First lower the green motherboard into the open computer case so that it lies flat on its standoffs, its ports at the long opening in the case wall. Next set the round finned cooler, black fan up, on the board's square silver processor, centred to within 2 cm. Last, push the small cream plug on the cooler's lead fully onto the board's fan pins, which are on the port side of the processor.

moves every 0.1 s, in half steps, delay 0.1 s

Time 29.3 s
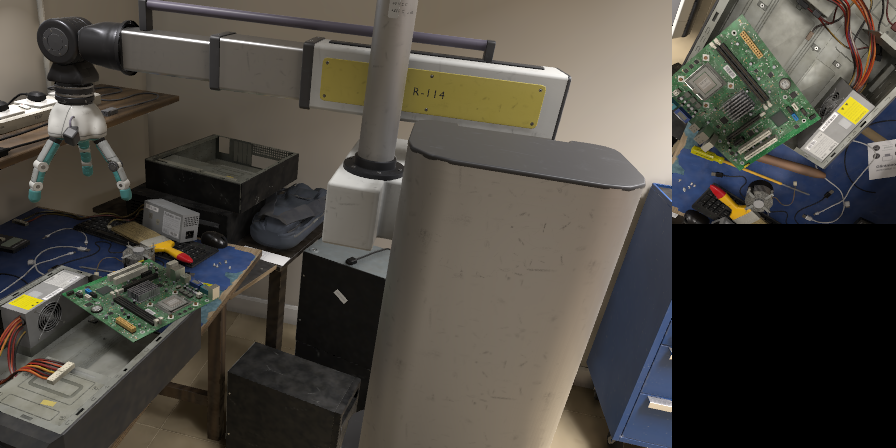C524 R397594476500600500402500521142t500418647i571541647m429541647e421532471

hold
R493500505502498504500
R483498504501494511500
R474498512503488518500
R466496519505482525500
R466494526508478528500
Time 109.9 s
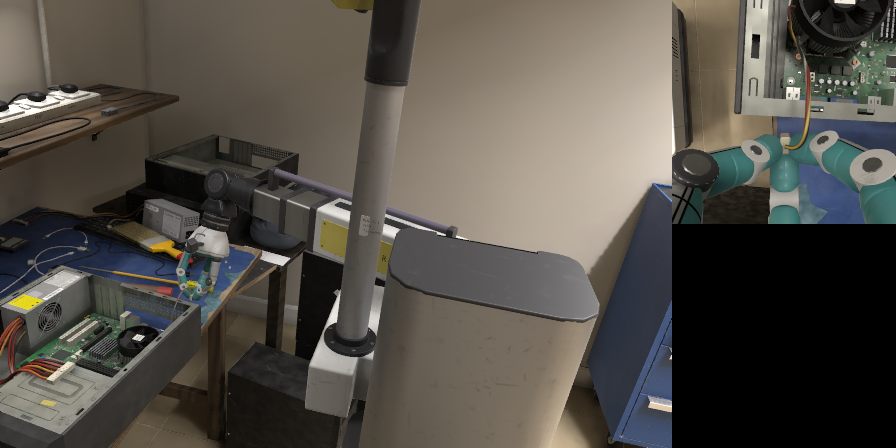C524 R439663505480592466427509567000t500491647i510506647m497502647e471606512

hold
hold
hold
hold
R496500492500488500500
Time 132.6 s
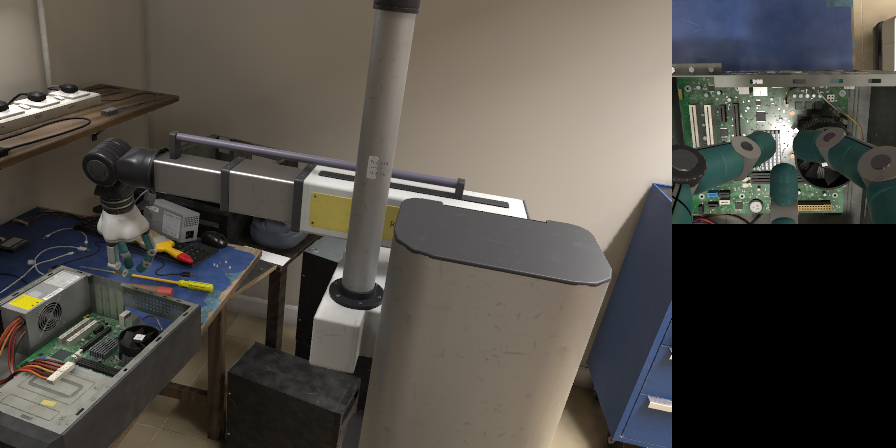C524 R409646496505598517566510426013t500485646i513508647m488507647e430585479

hold
hold
hold
hold
hold
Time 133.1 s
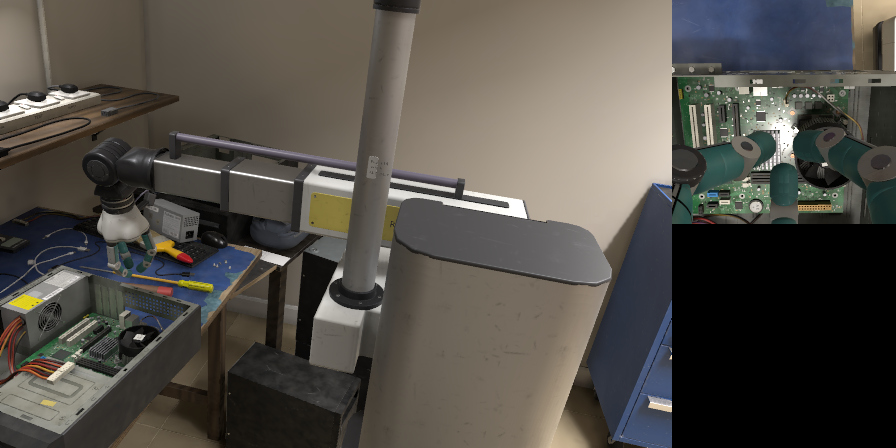C524 R409646496505598517566510426013t500485646i513508647m488507647e430585479

done
